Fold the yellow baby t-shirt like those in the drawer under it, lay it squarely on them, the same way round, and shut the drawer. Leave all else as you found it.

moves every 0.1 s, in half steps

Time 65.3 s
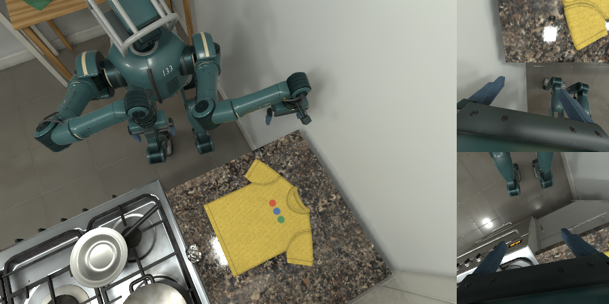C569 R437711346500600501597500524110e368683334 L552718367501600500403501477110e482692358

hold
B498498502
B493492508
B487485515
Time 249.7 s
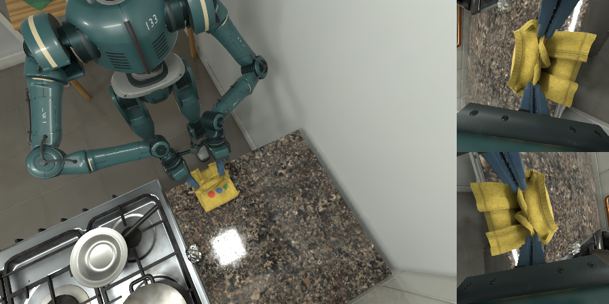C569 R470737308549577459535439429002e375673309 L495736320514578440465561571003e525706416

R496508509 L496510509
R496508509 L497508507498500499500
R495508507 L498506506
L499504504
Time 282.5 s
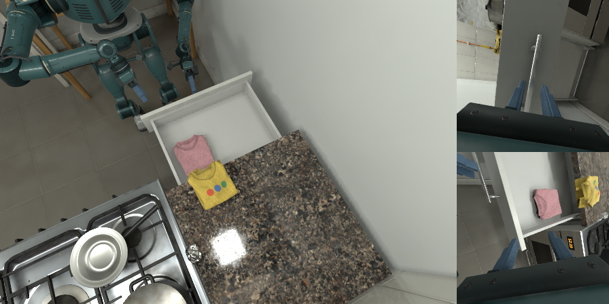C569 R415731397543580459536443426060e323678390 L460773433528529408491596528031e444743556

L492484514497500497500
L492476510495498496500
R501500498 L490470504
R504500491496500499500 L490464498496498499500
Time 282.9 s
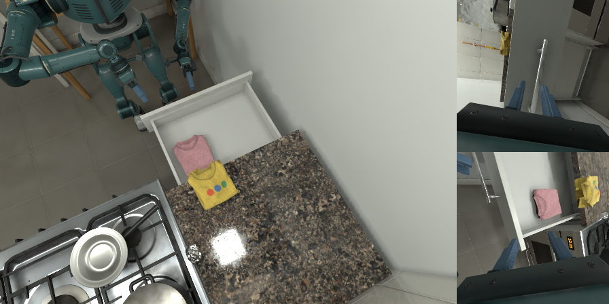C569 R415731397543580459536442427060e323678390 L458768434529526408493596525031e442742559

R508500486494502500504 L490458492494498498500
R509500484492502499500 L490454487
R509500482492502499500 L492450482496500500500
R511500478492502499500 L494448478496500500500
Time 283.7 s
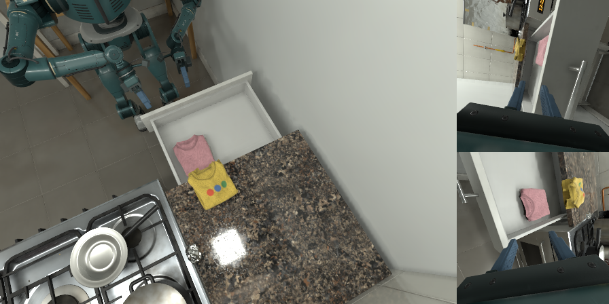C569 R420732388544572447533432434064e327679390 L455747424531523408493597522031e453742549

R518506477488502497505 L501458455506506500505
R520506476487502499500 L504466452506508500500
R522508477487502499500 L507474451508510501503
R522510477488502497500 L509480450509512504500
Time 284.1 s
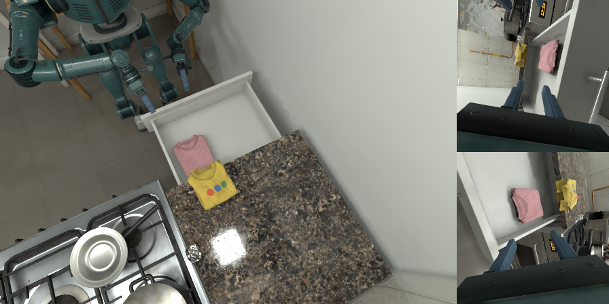C569 R424734383544567440531426440069e331681391 L457740414525528407494596528038e464740536

R522510477486502497500 L512484449512514503506
R523510479486502497500 L514490449512516503500
R523512481488502497500 L514494449512516503506
R523512481488502497500 L515498452512514503500
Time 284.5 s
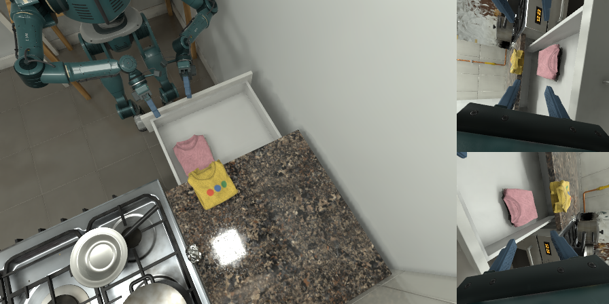C569 R429736379544560433528420447069e336684392 L460738403514537408495593536050e474733525

R523512481488502497505 L513502456513514501506
R523514485490502498500 L513504458511516500500
R522514487490502498500 L514506458511516500508
R522512487490502498500 L516510459511514500500
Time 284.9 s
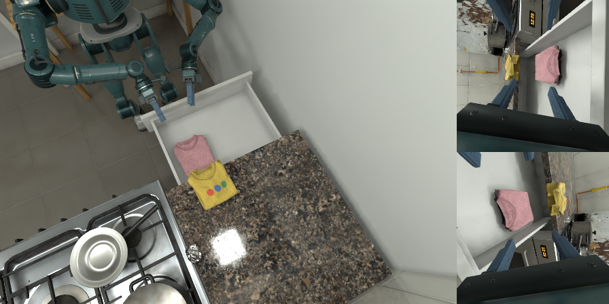C569 R433739376544555429527416452074e341687394 L462739395505543410499590543064e480726516

R518510488492502499500 L516510461511514500508
R516510491494502500500 L515512463511514500500
R514508493494502498500 L513510468508512501500
R508504497496500499503 L507504481
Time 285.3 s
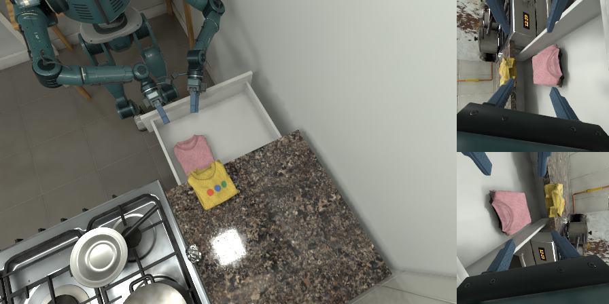C569 R437741374543550425525413457075e345689396 L466741386496550413503587550072e483721508

L502500494502502501500
R499500502500500500495
R500500500
hold
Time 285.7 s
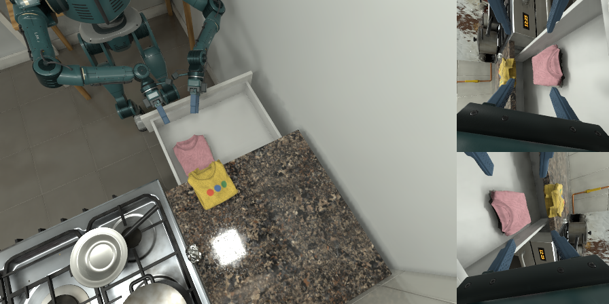C569 R437741374543550425525413457072e345689396 L466741386496550414503586550072e483720507

hold
hold
B506500500
B520500500
B536500499
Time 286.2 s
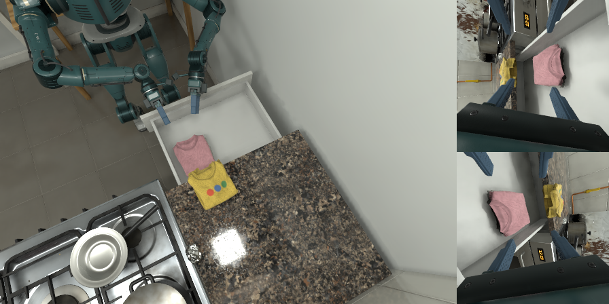C569 R439740371544549425525413457072e347689393 L467741384496550414503587550072e484720504

B549500499
B556500499
B557500499
B552500499
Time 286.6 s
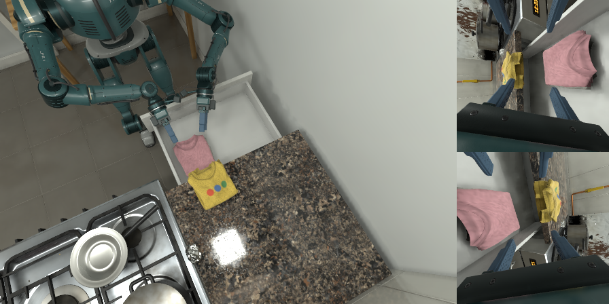C569 R448741351543550425525413457072e356689373 L477741363496550414503586550072e494720484

L499500502 B542500499
B528500500
hold
hold
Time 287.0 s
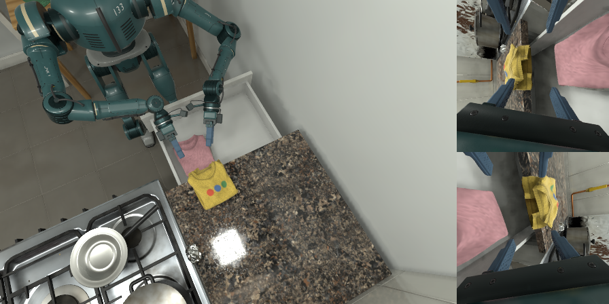C569 R454742338543550425525414456072e362689362 L483742351495551414503586551072e500720472

hold
hold
hold
hold
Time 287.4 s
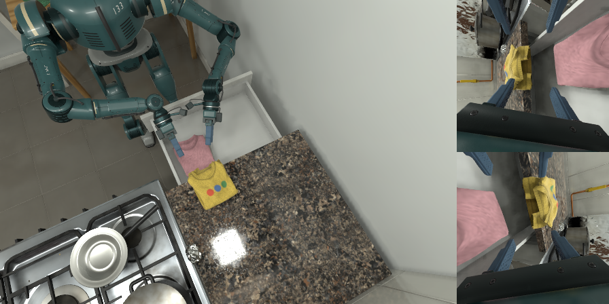C569 R453741339543550425525413457072e361689362 L482742352496550414503586550072e499720473

hold
R507504492500500500503 L504504491500502500503
R514508482500500500507e513494505 L509508484500502500507
R520512476e519494507 L511510477500504500500
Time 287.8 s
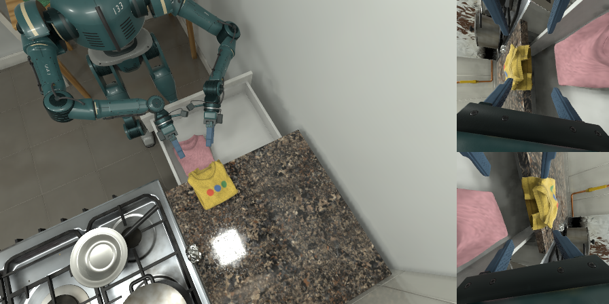C569 R455742338543550425525413457079e363689363 L483742351495550414503586550079e499720472

R523510475500500500503 L512510475500506500504
R524512471 L514510469500506500500
R524512467 L513512467498504499500
R525512465500498500500 L512512464500504500500
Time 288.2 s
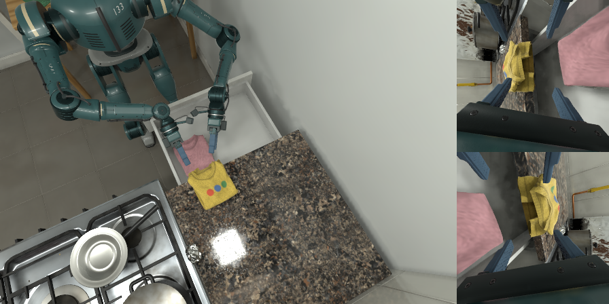C569 R460745331543550425525413457082e367690365 L486745344492550414505587550083e499720466

R525512465 L510512463500504500500
R522510461 L511508461
R521508463500500500505 L508508462500502500500
R518504466 L508506462
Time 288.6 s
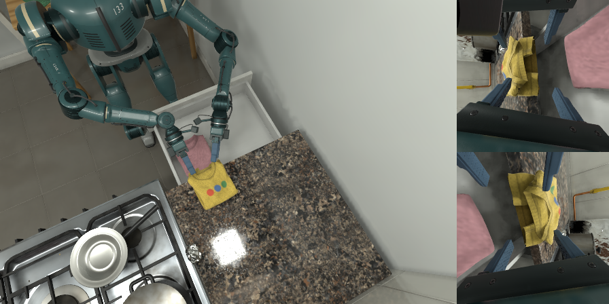C569 R465747323543550425525413457084e371693368 L488747336489550414506587550083e497719458

R516504470 L509506467
R512504475500500500495 L506506474500498500500
R507506481 L506504481500498500496
R505504487500500500496 L505504487
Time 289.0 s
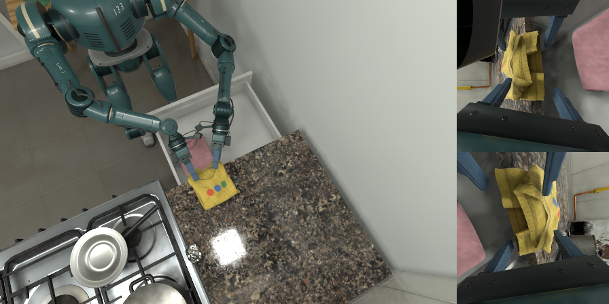C569 R468748318543550425525413457082e375695370 L490748331490550414506586550081e494719453

R504504491 L506504491500500500496
R502504494500500500496 L506504496500500500496
R501506498 L504504495500500500496
R500504500500500500496 L503502499500500500496
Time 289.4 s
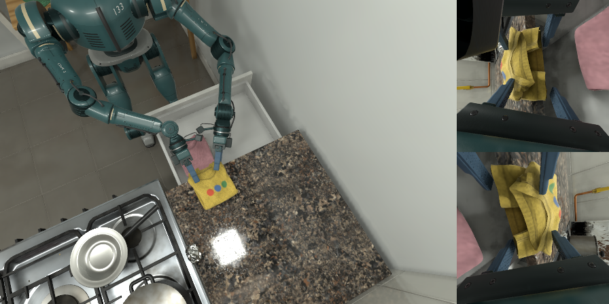C569 R468749317543550425525414457074e376695371 L491749329490550414506586550073e494719451

L501502503500500500496
R499500502500500500496 L500502504500500500496
L501502503500500500496
R497502501500500500496 L501502503500500500496
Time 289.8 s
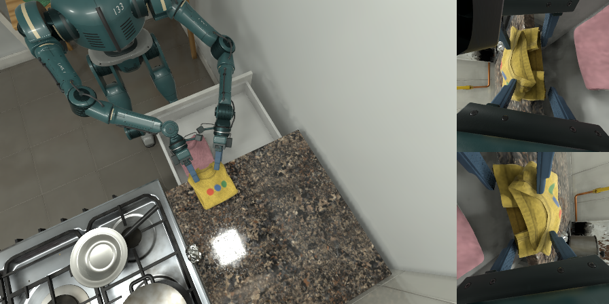C569 R468749317543550425526414457066e376696371 L491749330489550414506587550065e494719452

R497502501 L501502503500500500496
R497502503500500500496 L501502503500500500496
L501502503500500500496
R499500502500500500496 L501502503500500500496
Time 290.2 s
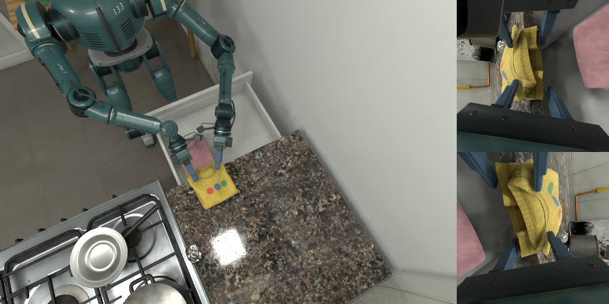C569 R468749317543550425525414457058e375696371 L491749330489550414506587550057e494719452

R499500502 L501502503500500500496
R499502502500500500496 L501502503500500500496
L502502501500500500496
R500500500500500500496 L500502500500500500496
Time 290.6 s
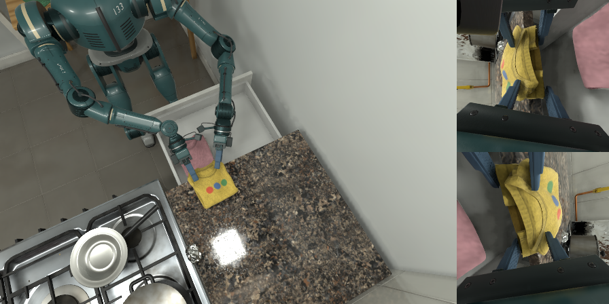C569 R468750318543550425525413457050e375696371 L491749330489550414506587549049e494719453

L500502500500500500496
R500500500500500500497
L502502501502498501497
hold
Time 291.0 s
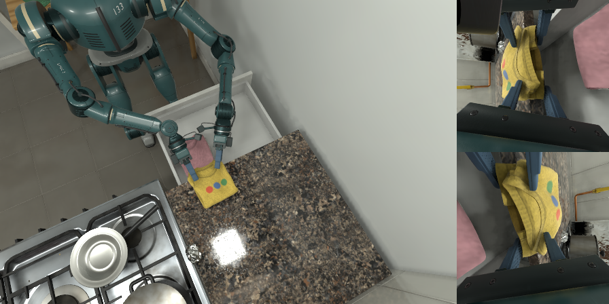C569 R468749318543550425525413457043e375696371 L491749330490549414506587549043e494719453

hold
hold
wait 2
L500504500501500498504
hold
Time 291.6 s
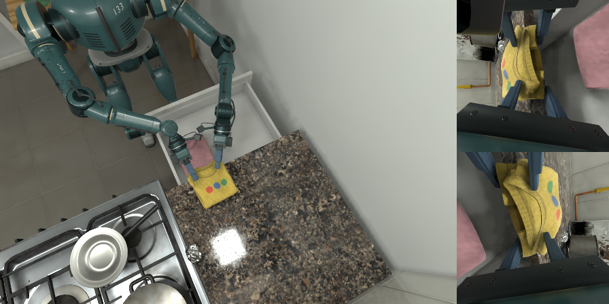C569 R468749318543550425525413457043e375696371 L491749330490550414506587549047e494719453

hold
L500502500502500501497
hold
L500502500502500501497
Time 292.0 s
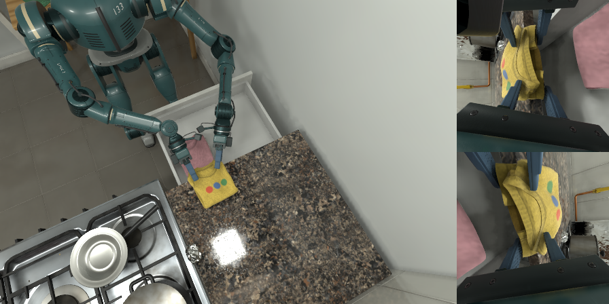C569 R468749318543550425525413457043e375696371 L491749330490550414506587549042e494719453

hold
hold
L502504501500500500500
hold
R501500498498500499496 L500502500500500500497
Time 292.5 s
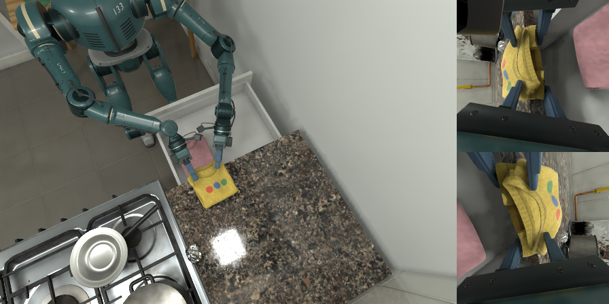C569 R468749318544550425525413457043e375696371 L491749330490549414506587549040e494719453

R500500500497500497500e502494501 L497500501500500500508
R499500502497500497496e504490500 L497502503499498502497
R500498504495500496500e504492500 L496500505496498500500
R498500506495500496496e499494497 L496500505493500502496
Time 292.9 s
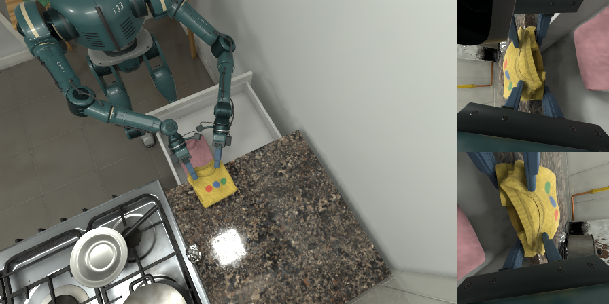C569 R468749318545546423523411460033e375694371 L490748331490547412506588546034e494719454

R498498506494500498500 L496498505493500502500
R496498505494500498496 L496498505495500502496
R498496506495500496500 L495498507495500502500
R498496506495500496496e501494498 L496498505494500500496
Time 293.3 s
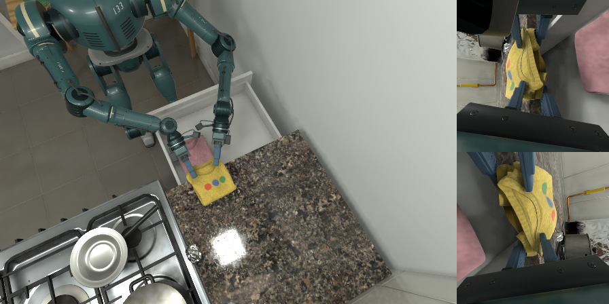C569 R467748319546542422521409463025e374694370 L489748332490542410505591542027e494721456

R498496506494500498500 L496496505494500500500
R498498506496500499496 L498498506496500500496
R499498504496500499500 L499496504497500501500
R499496504498500499496 L497496501497500501496
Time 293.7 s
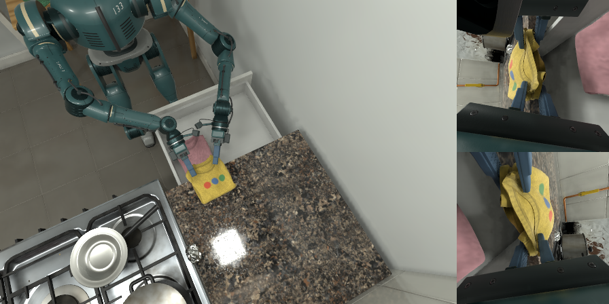C569 R467748320547539421519408466017e374693370 L489747333490540409505592539020e495722458

L497496501
R497496501500502500496 L497496503500500500496
R499494502 L499492502
R499492502500500500496 L499492502502500501496
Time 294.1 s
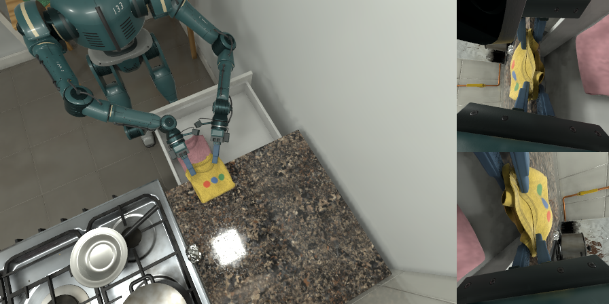C569 R466746321546539420519408466011e374692370 L488746333490539409505592539013e495722458

R499494502
R500496500500500500497 L497496501500500500497
hold
L500500500500500500497
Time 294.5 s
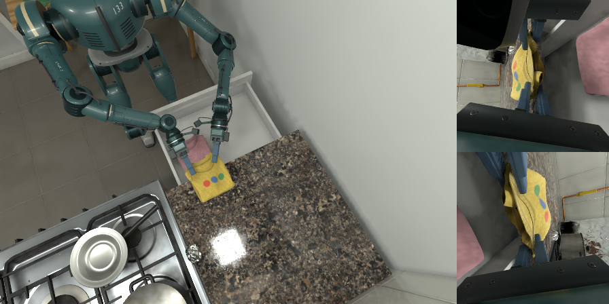C569 R466746321546539420519408467009e374691369 L488745334490539409504592539009e495721459

hold
R500500500502500501497
hold
R499502502500500500500 L499502502500500500497
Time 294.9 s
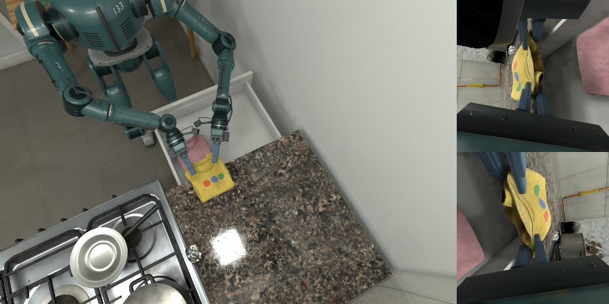C569 R466745321546539420519408466008e374691369 L488745334489539409505592539008e495721459

hold
hold
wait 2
R497496501502500501500 L499496502502500501500
R497490503504500501500 L499490502504500501500
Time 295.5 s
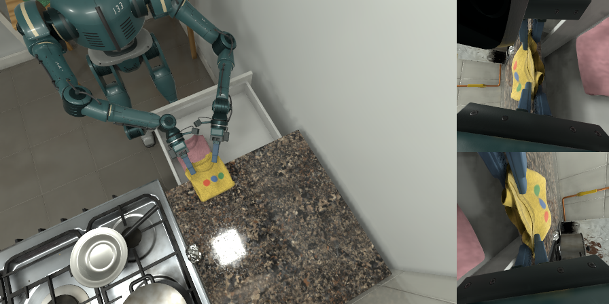C569 R466745322546539421520408466008e373691369 L488745334489539409504592539008e495721459

R499484504506500502500 L499486504506500502500
R499484504506500502500 L500484504506500502500
R499482504506500502500 L499480504506500502500
R496480505506500502500 L498478506506500502500
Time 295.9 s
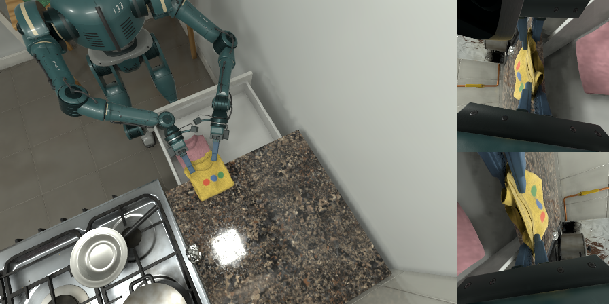C569 R466742322546543422521410463007e372688368 L487742335489543410503590543008e496720459

R496476505506500502500 L498478506506500502500
R495474507505500504500 L497476507506500502500
R495474507507500505500 L495472507507500503500
R494472509509500504500 L494472509509500504500
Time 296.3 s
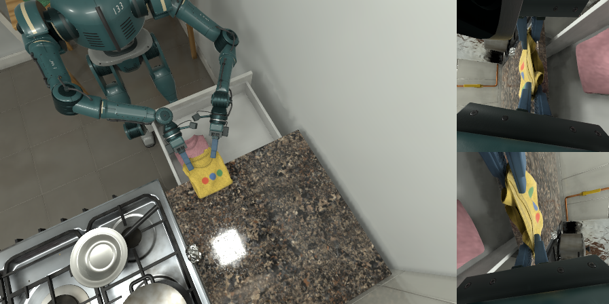C569 R465737324545547424523412459007e370683366 L487736336488547412501588547008e498717459

R494468509509502504500 L493468508509500504500
R492468510509502504500 L492468510509500506500
R491468512509500504500 L491466512509500506500
R490466513509500504500 L490466513509500504500
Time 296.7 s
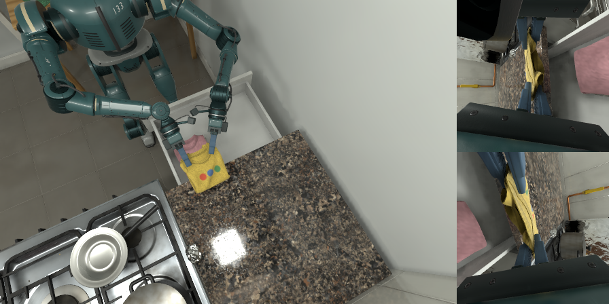C569 R463730326543553427525415453007e368678365 L485730338486552416498585552008e499713458

R490468515509500506500 L490468515509500504500
R489470517509500506500 L489472517509500504500
R486476518509500504500 L488478519507500503500
R486482520507500503500 L488480519506500502500
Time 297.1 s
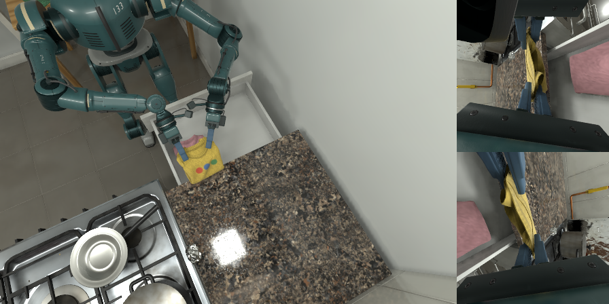C569 R461724329541559431528419448007e365673364 L482723342485556419496582557008e501710458

R486488520506500502500 L487486521505500504500
R486494520e492480499 L487492521505500504500
R488498519504500501500e492484499 L487500521504500501500
R488504519 L488504519504500501500
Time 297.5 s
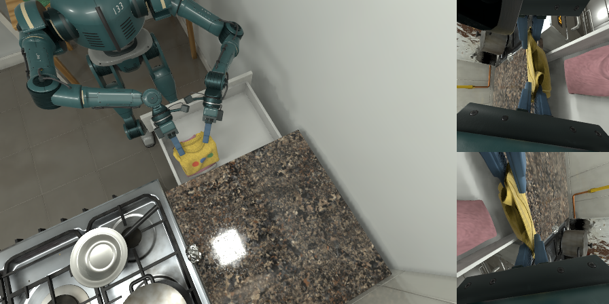C569 R458722334541562433529421446007e363669364 L480721346483558420494580560008e502709461

R490508515 L489510517
R490512513502502501500 L490512515502500501500
R493516512 L493516512
R496520511504500501500 L496518511502500501500
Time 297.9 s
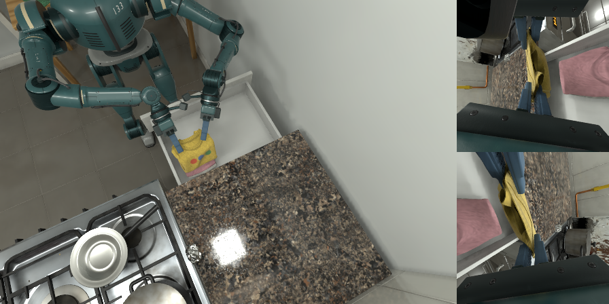C569 R456724337540563433529422445007e362670363 L477724349483559421494579561008e503710463

R494522509 L496522509
R495520507 L495522507502500501500
R495520507 L495522507
R498520506 L498518506
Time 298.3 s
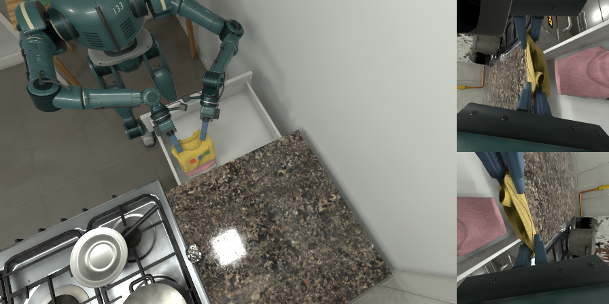C569 R455729338540564434530423444007e362672363 L477728351483560422494579562008e502711465

R498518506 L498516506
R499516504 L499516504
R499510502 L499510502502500501500
hold
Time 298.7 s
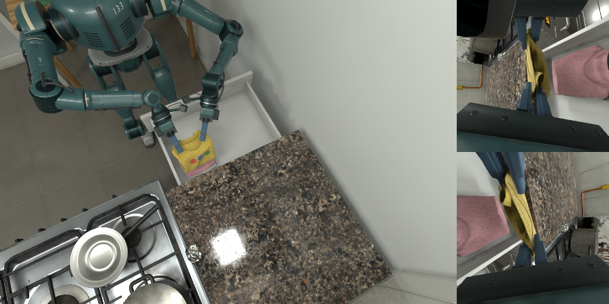C569 R455732339540564434530423444007e363674363 L476731352483560422494578562008e502712466

hold
hold
hold
R500504500501500503500 L499506502500498500500
R500510500 L499510502
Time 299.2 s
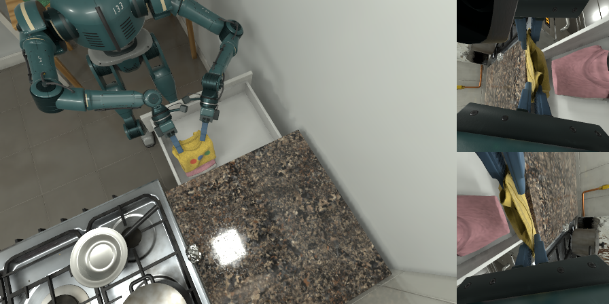C569 R455732339539564434531423443007e363674363 L476732352483560422493578562008e502713466

R500514500 L502514501
R501516498 L503516499
R501518498 L501518498
R501520498 L501520498
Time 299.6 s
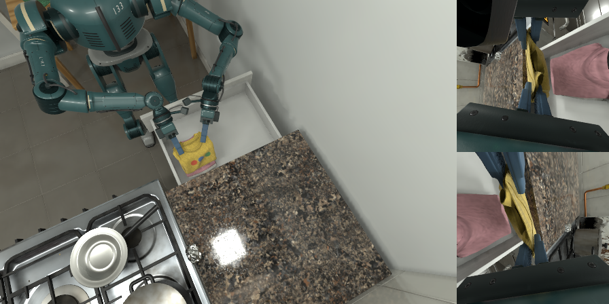C569 R455736339539564434531424444007e363676363 L476735351483560422493578562008e502714467

R501522498 L501522498500500500500
R501522496 L501524496
R501524496 L502524494
R501526496 L502526494
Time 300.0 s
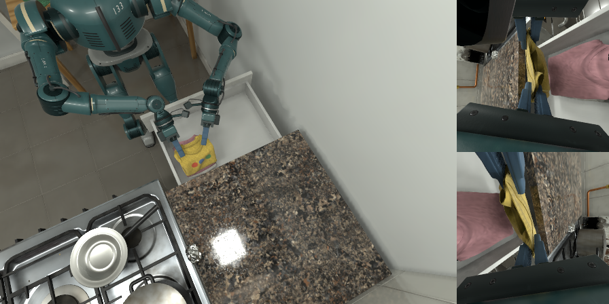C569 R455740338539564434531424443007e364678363 L477740351483560422493578562008e501716467

R501526496 L501526496
R501526498 L502526501
R499526504 L499524504
R497522507 L497522507
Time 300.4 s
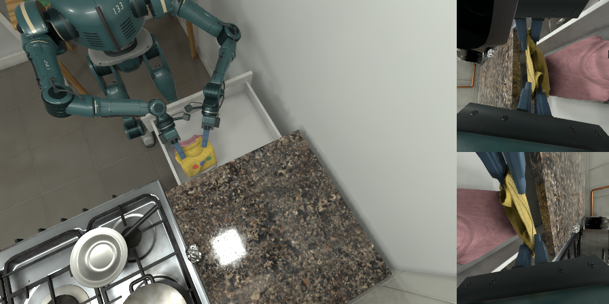C569 R455746338539564434531424443007e365682364 L477746351483560422493578562008e500717467

R493518512 L495520513
R491518518 L493518519
R489516522 L489514522
R489516522 L489516523
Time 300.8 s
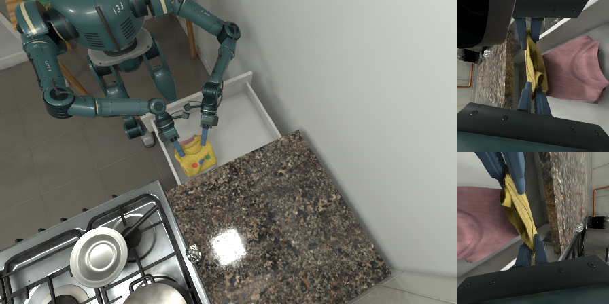C569 R453750342539564434531424444007e365684363 L475749355483560422493578562008e500719470

R489516522 L489516522
R489518522500500500500 L489518522500500500500
R490520520 L490518520
R490522520 L490520520
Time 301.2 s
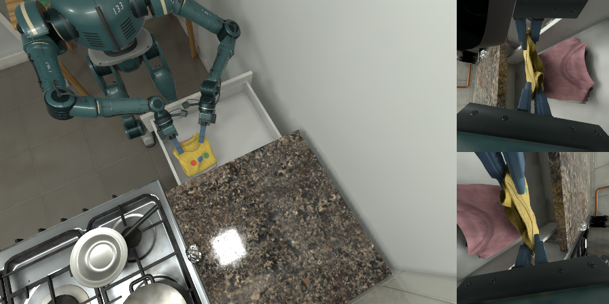C569 R451754347539564434531423444007e364686363 L472753359483560422494579561008e500720474

R491522518498500499500 L493522519
R493524517 L493526517500500500500
R494526515 L494526515498500499500
R492528514 L492526514
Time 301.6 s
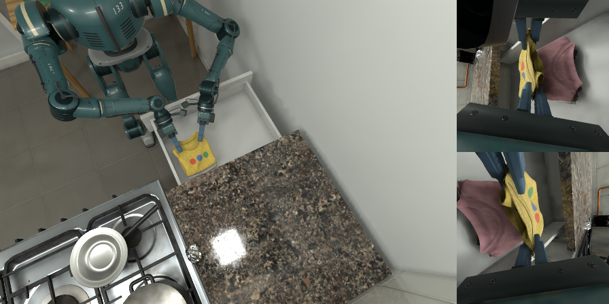C569 R449759350540563434531423444007e365689364 L471759362484559421494579561008e499722478

R492526514 L492526514
R493526512500500500500 L493526512
R496524511 L496526511500500500500
R496522509 L496522509
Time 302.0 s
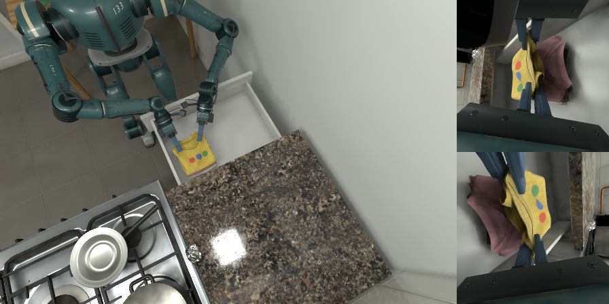C569 R448764353540563434531423445007e365693365 L470764365484559421494579561008e498724480

R497520507 L497520507
R496516505 L498516506
R499512504e506500502 L499512504
R499510504 L499512504
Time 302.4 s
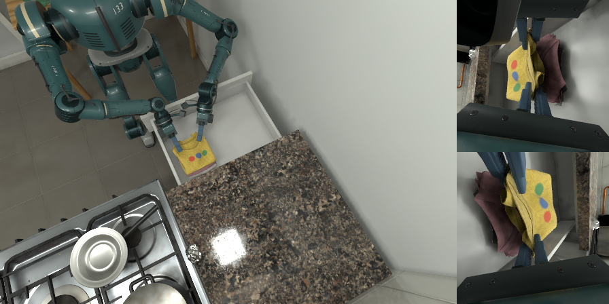C569 R447767354540563434531423445007e366695365 L469767366484559421494579560008e497725481

R499508502 L499510504
R497508501500500500500 L499508502
R500506500
L500504500
